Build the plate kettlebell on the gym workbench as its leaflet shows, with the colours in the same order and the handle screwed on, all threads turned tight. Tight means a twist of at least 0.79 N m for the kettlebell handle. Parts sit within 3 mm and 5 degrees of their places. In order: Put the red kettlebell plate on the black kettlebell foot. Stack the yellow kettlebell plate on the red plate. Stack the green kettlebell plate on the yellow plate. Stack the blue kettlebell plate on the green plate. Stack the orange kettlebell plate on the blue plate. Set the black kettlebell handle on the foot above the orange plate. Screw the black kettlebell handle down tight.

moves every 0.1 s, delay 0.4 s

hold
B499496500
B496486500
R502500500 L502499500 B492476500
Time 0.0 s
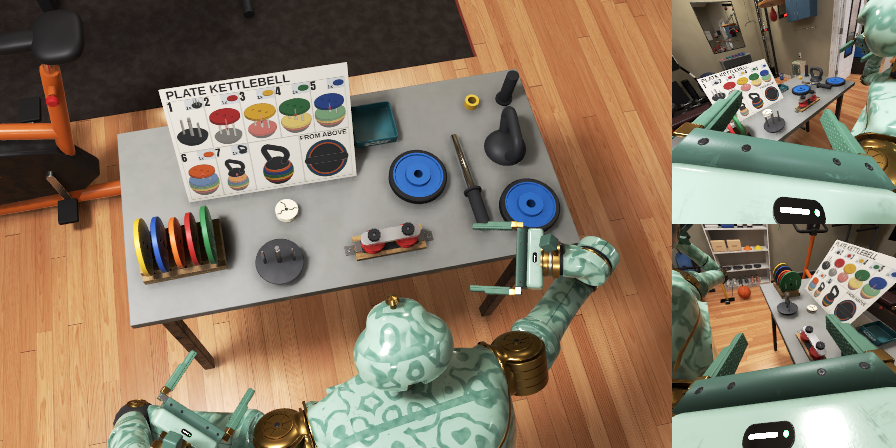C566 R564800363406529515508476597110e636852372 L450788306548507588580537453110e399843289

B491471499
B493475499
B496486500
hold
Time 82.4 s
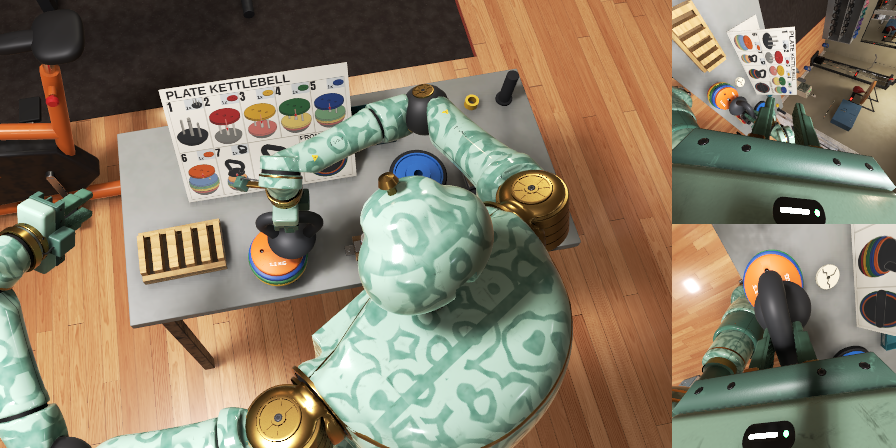C566 R472816387501600500494500600026e537756417 L398745365532558575523418553026e407737260

hold
R501495500500500500500
hold
R501496500
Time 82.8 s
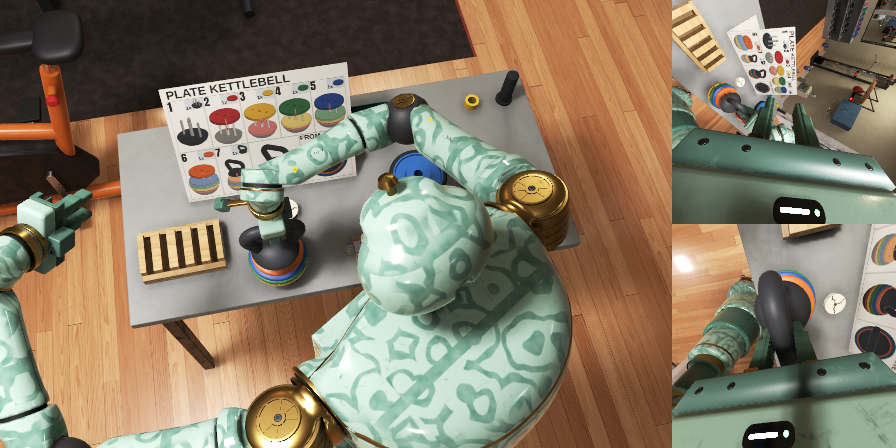C566 R465819383500600500473500596026e531756413 L398745365532558575523418553026e407737260

R501500501
R500504503500499500500
R500504503
R500501501
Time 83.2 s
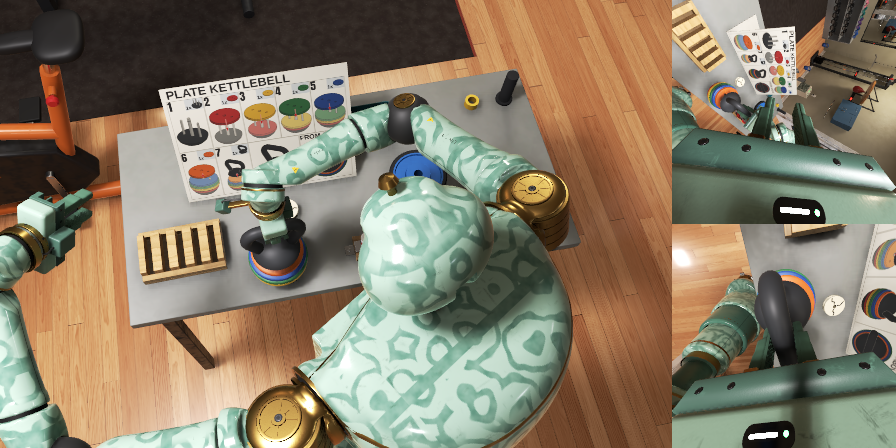C566 R466819383500600500471500596026e531756413 L398745365532558575523418553026e407737260

R501501500
R501502499
R501503499
R501502499
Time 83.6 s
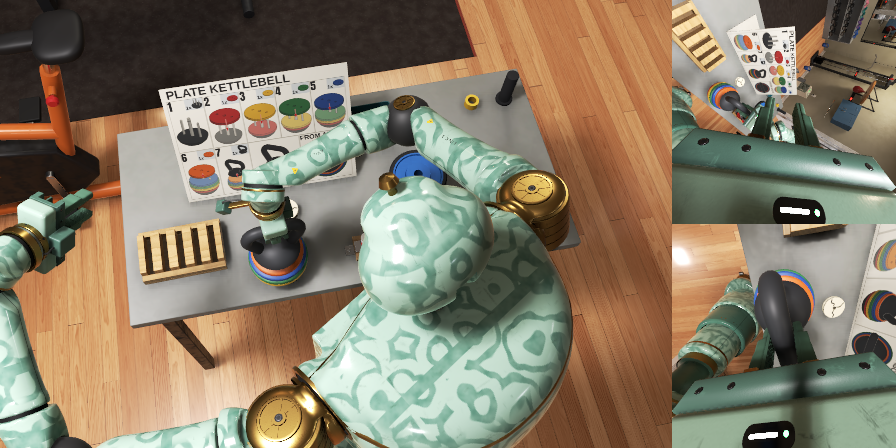C566 R466822384500600500470500595026e531757413 L398745365532558575523418553026e407737260

R501500498
hold
hold
R501499500500521499500
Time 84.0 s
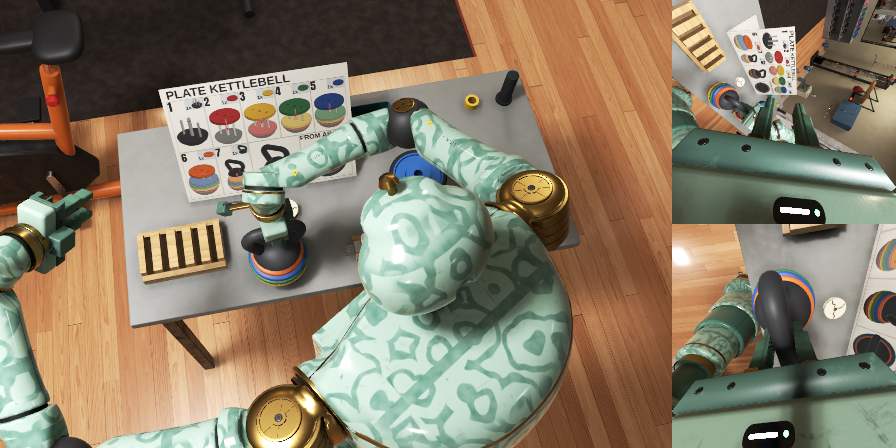C566 R466825385500600500470500595026e532759412 L398745365532558575523418553026e407737260

R501499500500542499500e500505498
R501499501500550499500e499500500
R501498501500550499500e499499500
R501498501499550499500e499501499
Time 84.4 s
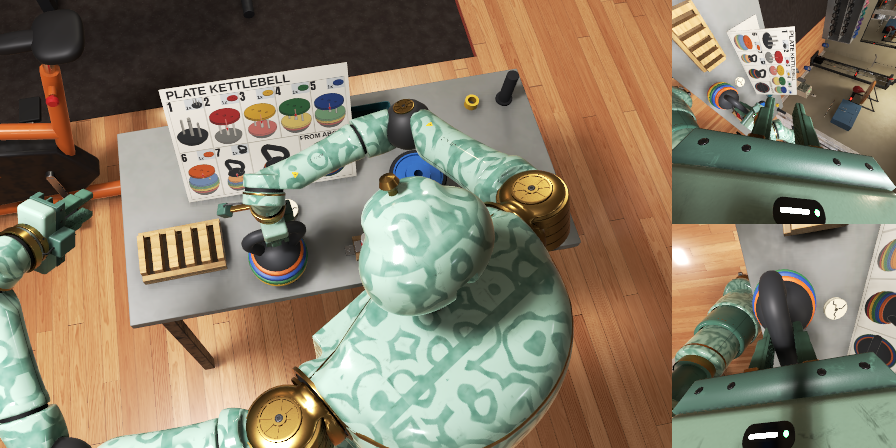C566 R466825384500600500470500595026e531759412 L398745365532558575523418553026e407737260

R501502501500548499520e498496501
R501502501500530499500
hold
hold
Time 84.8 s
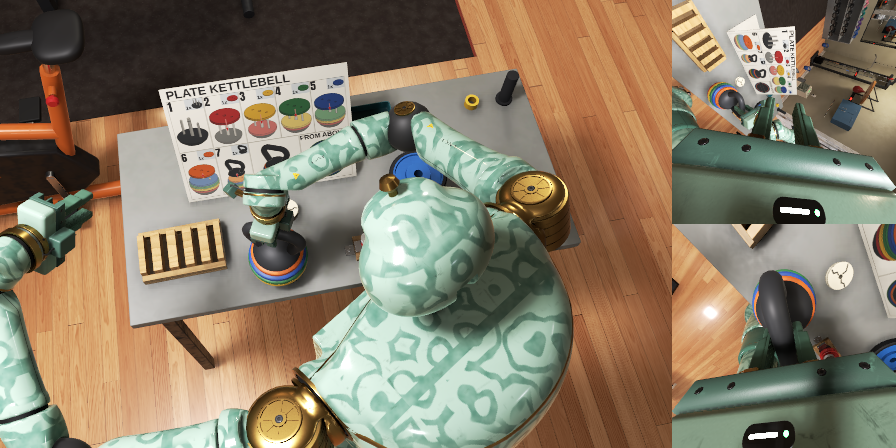C566 R466825384500600500535500594026e532760412 L398745365532558575523418553026e407737260

R500496500
R501479499
R501464500
R501472500
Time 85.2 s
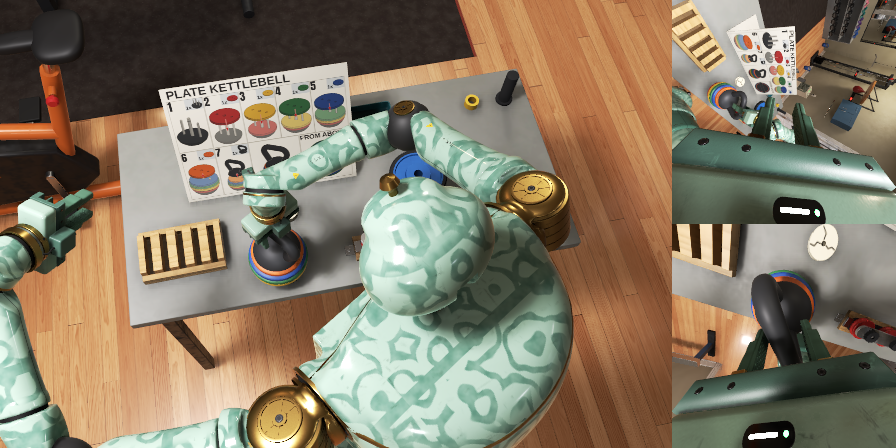C566 R466826384500600500573500568046e532760412 L398745365532558575523418553026e407737261

hold
R501499499
hold
hold
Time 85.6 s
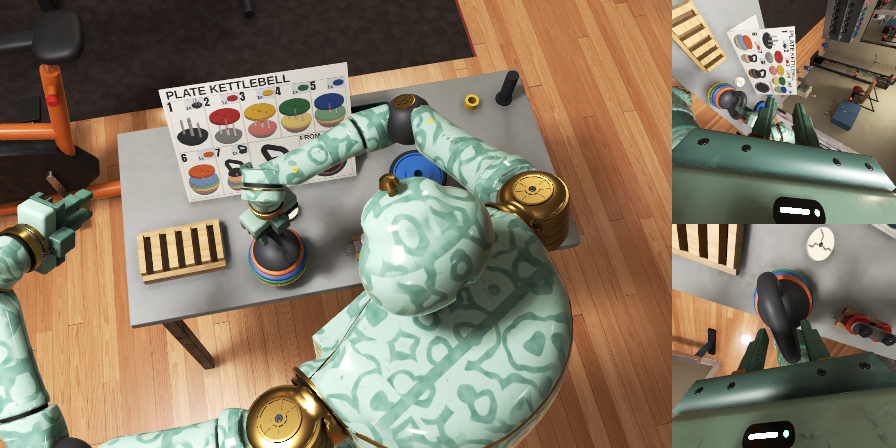C566 R466818384500600500572500569046e531755414 L398745365532558575523418553026e407737261

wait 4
R493496491500497500500
R484494482500493500460
R475498477500491500460
R472506479500491500475
